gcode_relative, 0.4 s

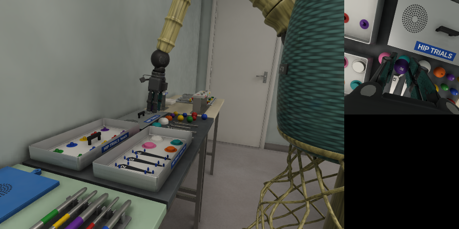R 656 -304 108, 12 -3 -99, -15 -99 1, 33. Base. Camera 403 613 320, 17 -95 -25, -98 -18 4

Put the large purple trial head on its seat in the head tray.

G91 G1 X80.1 Y49.7 Z-0.5 A0.1 B0.0 C-0.1 S30.8
